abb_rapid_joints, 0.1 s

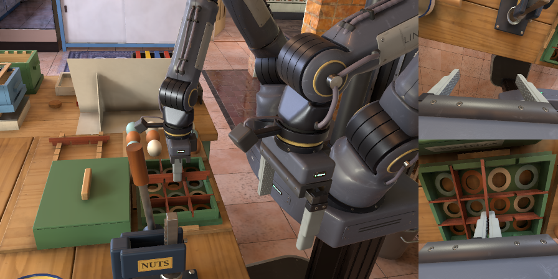R joints -25 44 -8 117 -28 29 52, 381 -88 73, 0 0 -100, -14 -99 0, 3. L joints 4 -3 -2 117 -22 65 3, 327 302 269, 0 0 -100, 0 -100 0, 110. Torso joints 526. Base. Camera 593 659 631, -32 -81 -50, -94 33 6
T_ROB_R: MoveAbsJ [-24.7,43.6,-8.5,117.3,-28.1,28.9,52.0], vmax, fine, tool0;
T_ROB_R: g_MoveTo 3.2;
T_ROB_L: MoveAbsJ [4.4,-2.8,-2.2,117.2,-22.1,65.0,2.8], vmax, fine, tool0;
T_ROB_L: g_MoveTo 110.0;
Set_torso [525.7];
Set_base [0.0,0.0,0.0];

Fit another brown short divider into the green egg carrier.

T_ROB_R: MoveAbsJ [-24.4,43.9,-8.4,117.1,-28.0,28.9,51.8], vmax, fine, tool0;
T_ROB_R: g_MoveTo 0.2;
Set_base [0.0,0.1,0.0];
